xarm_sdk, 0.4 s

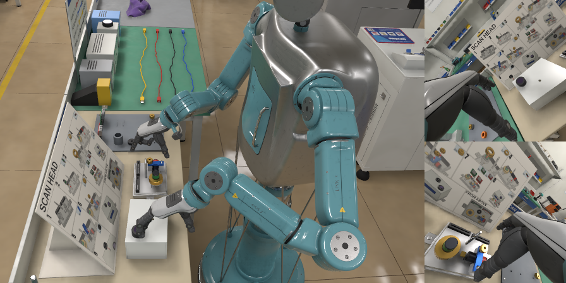R 435 -66 900, 0 0 -100, 94 -35 0, 70, tips 15 -10 124, 16 105 124, 6 43 74. L 414 317 987, 1 0 -100, -100 6 -1, 96, tips 15 12 123, 21 -106 124, 4 -107 125. Base. Camera 478 917 1775, -19 -74 -64, -98 17 9
right.set_servo_cartesian([435.1, -65.7, 899.6, -179.8, -0.2, 69.5])
right.set_gripper_position(617)
right.move_thumb(15.3, -10.4, 123.5)
right.move_index(15.6, 105.3, 123.9)
right.move_middle(6.0, 43.2, 74.5)
left.set_servo_cartesian([414.0, 316.6, 986.9, -179.6, 0.2, -93.4])
left.set_gripper_position(850)
left.move_thumb(15.2, 12.3, 123.0)
left.move_index(21.2, -105.6, 124.2)
left.move_middle(4.3, -107.0, 124.8)
base.move(0.0, 0.0, 0.0)

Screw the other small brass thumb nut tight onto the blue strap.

right.set_servo_cartesian([433.8, -91.6, 926.7, -179.8, -0.2, 70.0])
right.set_gripper_position(368)
right.move_thumb(15.5, 10.3, 124.4)
right.move_index(15.6, 86.7, 125.7)
right.move_middle(5.9, 43.2, 74.0)
left.set_servo_cartesian([413.9, 316.6, 986.9, -179.6, 0.2, -93.4])
left.move_thumb(15.2, 11.9, 123.1)
left.move_middle(4.4, -106.9, 124.8)
